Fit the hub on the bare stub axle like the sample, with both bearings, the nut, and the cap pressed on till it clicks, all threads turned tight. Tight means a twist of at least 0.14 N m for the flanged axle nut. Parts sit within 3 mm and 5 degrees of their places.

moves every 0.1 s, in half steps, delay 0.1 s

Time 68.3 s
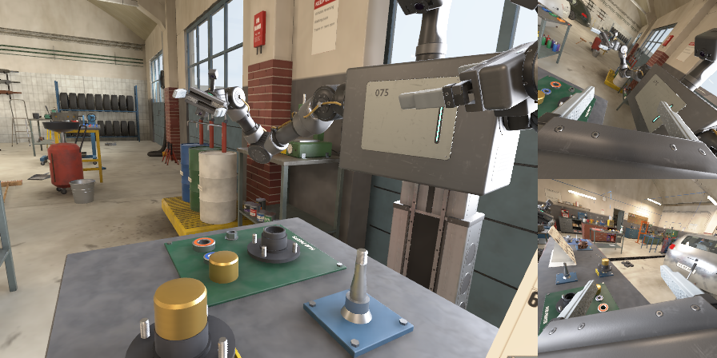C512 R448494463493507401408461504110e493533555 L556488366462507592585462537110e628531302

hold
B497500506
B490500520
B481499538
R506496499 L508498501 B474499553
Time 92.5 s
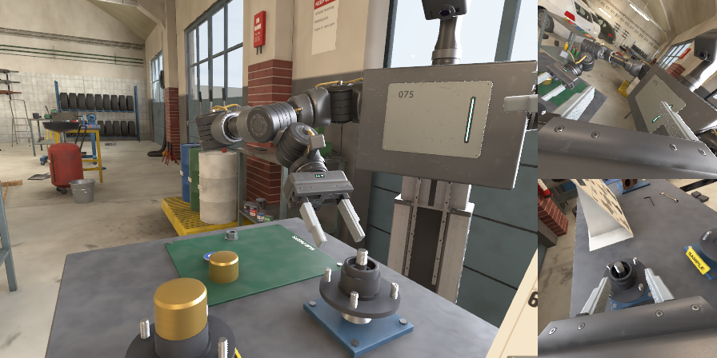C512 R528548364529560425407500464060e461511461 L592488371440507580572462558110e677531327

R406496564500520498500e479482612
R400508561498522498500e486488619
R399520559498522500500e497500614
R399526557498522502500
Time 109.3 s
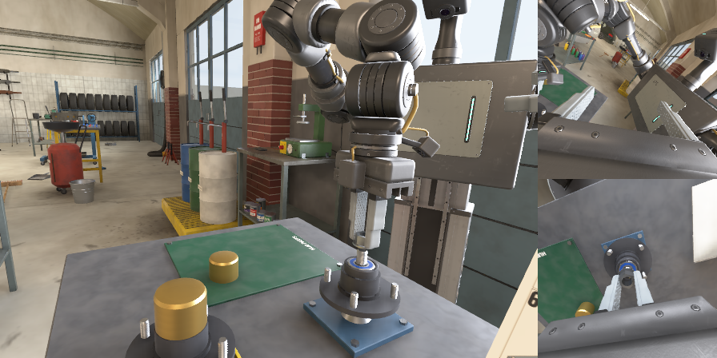C512 R534546357500600500541500409023e508454410 L592488371440507580572462558110e677531328

hold
hold
R500504500
R498512498
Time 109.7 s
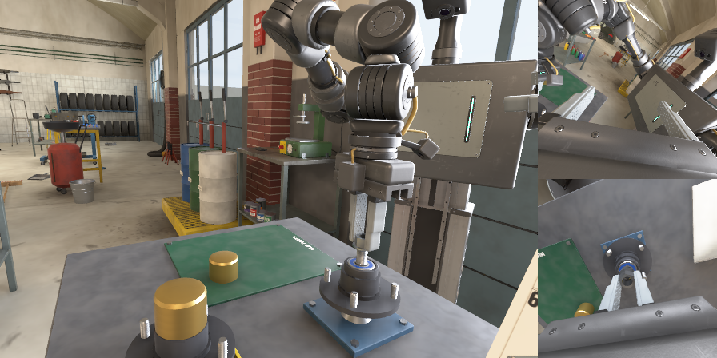C512 R534546357500600500541500409023e508454410 L592488371440507580572462558110e677531328

R498518498
R500520500
R500518502
R500516500
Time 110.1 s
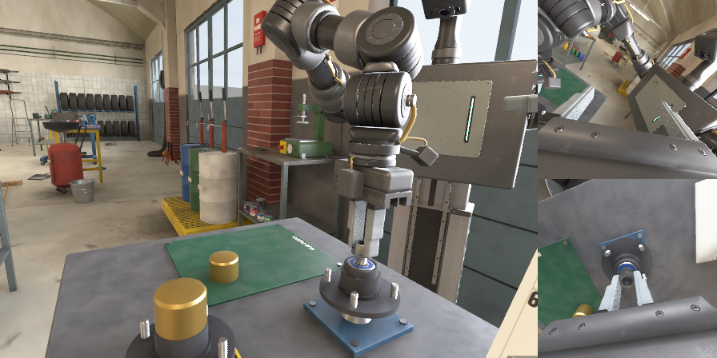C512 R534549357500600500541500409023e508457409 L592488371440507580572462558110e677531328

R500508500
hold
hold
R500500500
hold
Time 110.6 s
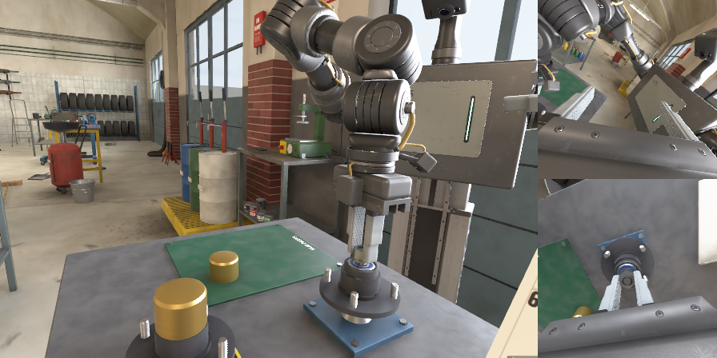C512 R534551357500600500541500409023e508458409 L592488371440507580572462558110e677531328

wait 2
R500502500500548500500
R502504500500598500500
R502504500500622500500
R502504500500624500500e494516497
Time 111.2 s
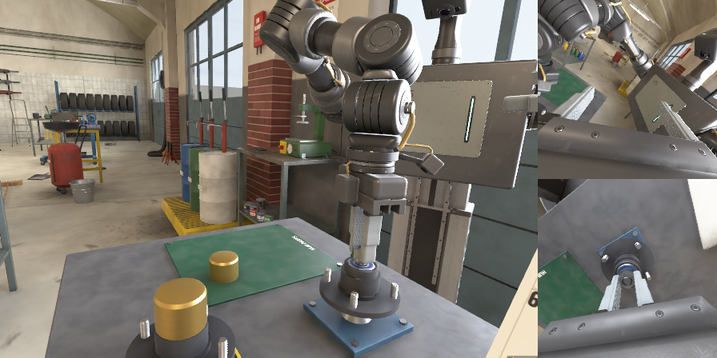C512 R534551357500600500521500402023e507460409 L592488371440507580572462558110e677531328

R502504498500624500500e498508498
R502504498500626500500e502502498
R502504498500626500500e502502498
R500504498500624500500e502502498
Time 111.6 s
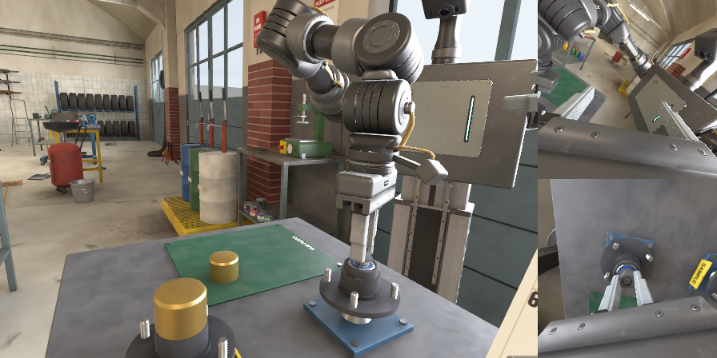C512 R534551357500600500431500428023e506462409 L592488371440507580572462558110e677531328

R500504498500624500500e500500500
R500504498500624500500e498508498
R500504498500626500500e500504498
R500504498500626500500e500504498
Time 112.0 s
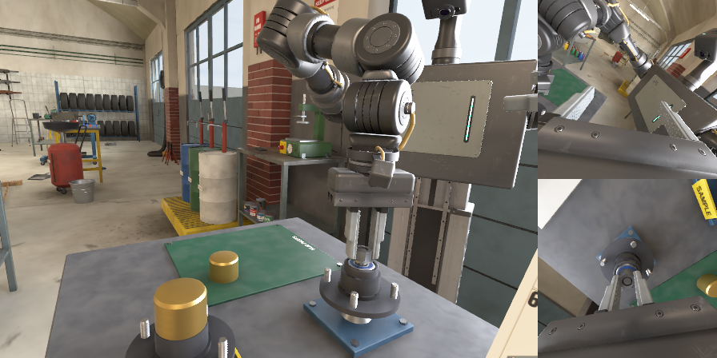C512 R534551357500600500400500506023e506462408 L592488371440507580572462558110e677531328

R500504498500626500500e502500498
R500504498500626500500e500502500
R498504498500626500500e500502500
R498504498500624500500e502498500
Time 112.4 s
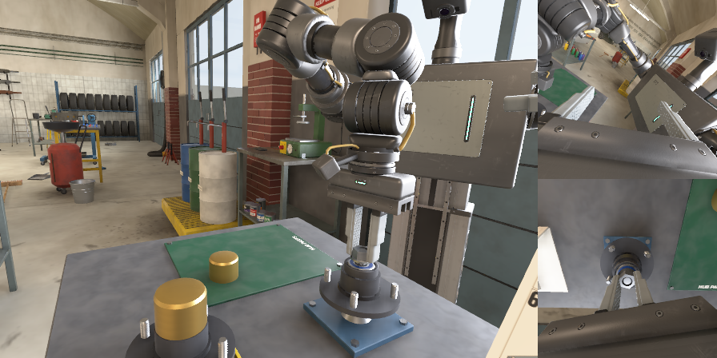C512 R534551357500600500441500581023e506462408 L592488371440507580572462558110e678531328

R498504498500626500500e500500500
R498504498500626500500e500500500
R498504498500624500500e498504500
R498504500500624500500e500500500
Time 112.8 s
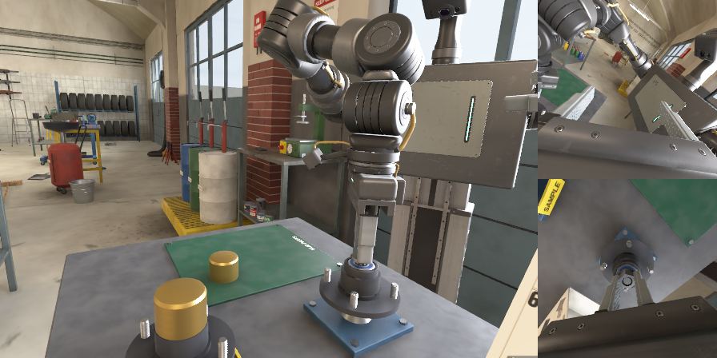C512 R534551357500600500523500597023e506462408 L592488371440507580572462558110e677531328

R498504500500626500500e498502500
R498504500500626500500e498504500
R498504500500626500500e498506500
R498504500500620500500e500502500
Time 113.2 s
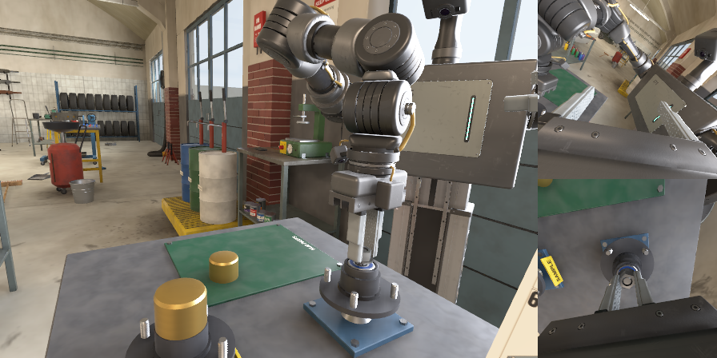C512 R534551357500600500589500545023e506462408 L592488371440507580572462558110e678531328

R500504500500594500500
R500504500500560500516
R500502500500516500500
R500500500500474500500
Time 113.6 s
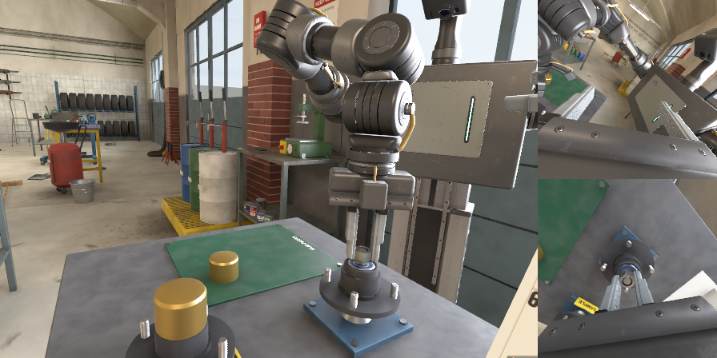C512 R534551357500600500598500482023e505463408 L592488371440507580572462558110e677531328

R500498500500428500500
R500498500500394500500e512472503
R500498502500376500500
R500498502500372500500
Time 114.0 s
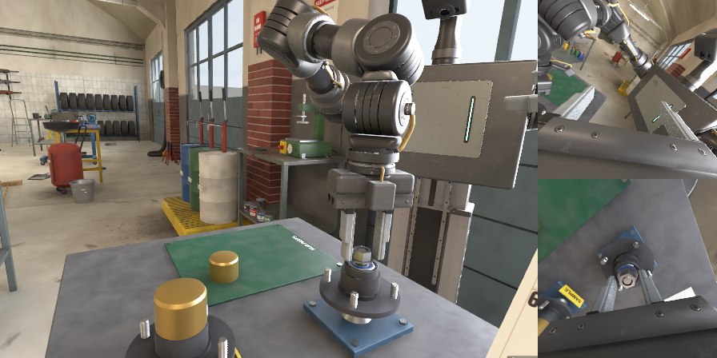C512 R534551357500600500597500523039e507460409 L592488371440507580572462558110e677531328

R500498500500372500500e518470504
R500498500500374500500
R500498500500372500500
R500500500500372500500e524470503
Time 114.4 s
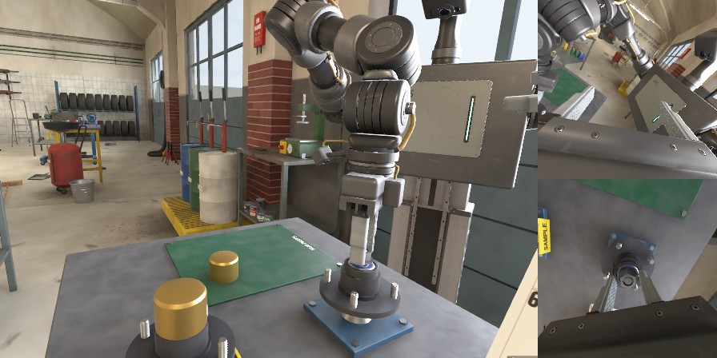C512 R534551357500600500543500590039e510454409 L592488371440507580572462558110e677531328

R500500500500374500500e516478504
R500498502500372500500e508488503
R500500500500372500500e502496502
R500500500500372500500e498500502
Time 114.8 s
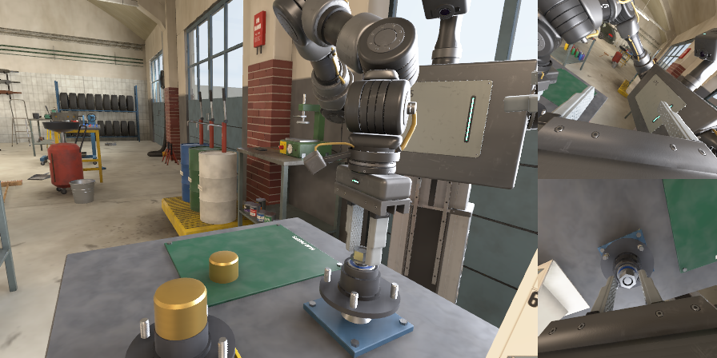C512 R534551357500600500467499594039e514450409 L592488371440507580572462558110e677531328

R500500500500372500500e498502500
R500500500500372500500e500498502
R500500500500372498500e500498502
R500498500500372498500e498500502
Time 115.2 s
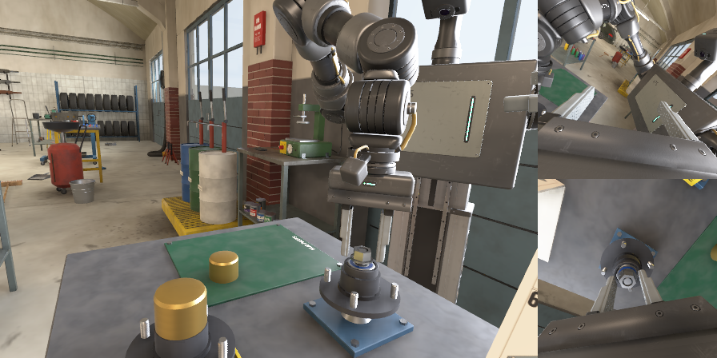C512 R534551357500600500402500522039e514450409 L592488371440507580572462558110e677531328

R498498500500372500500e498498502
R500500500500370500500e500500500
R500500500500370500500e498502500
R500500500500372500500e500500500
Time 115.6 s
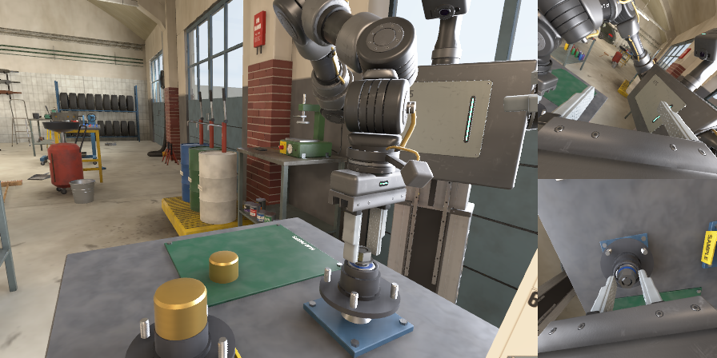C512 R534551357500600500422500437039e514450410 L592488371440507580572462558110e677531328

R500500500500374500500e500496502
R500500502500378500500e498500500
R500500502500404500500
R500500500500440500476
